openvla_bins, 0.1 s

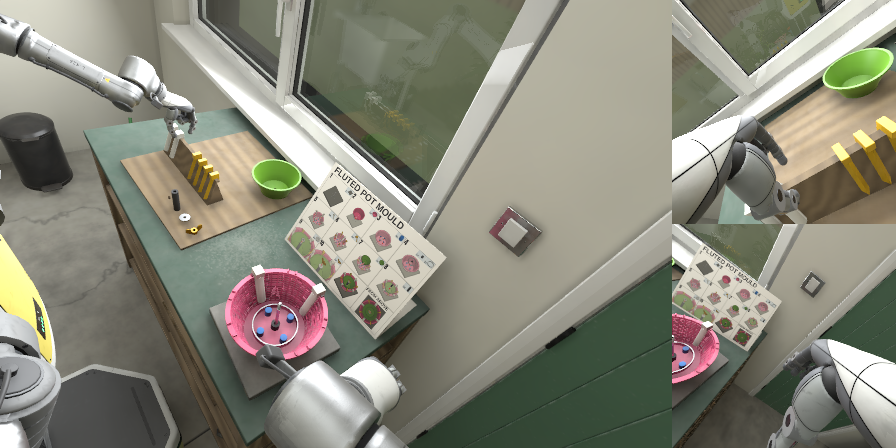R 15 263 513, -22 68 70, 77 -32 56, 104, tips 9 -10 133, 25 112 135, 6 113 135, -11 113 131. L -508 -304 1169, -24 68 70, -67 41 -62, 22, tips 14 -24 134, 17 -78 135, 7 -47 80, -11 -43 72. Base. Camera 867, 22 -68 -70

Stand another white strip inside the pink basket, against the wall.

128 128 128 128 128 128 255 128 128 128 128 128 128 128 128 128 128 128 128 122 121 134 126 133 131 55 128 128 128 128 128 128 128 128 128 128 128 128 128 128 128
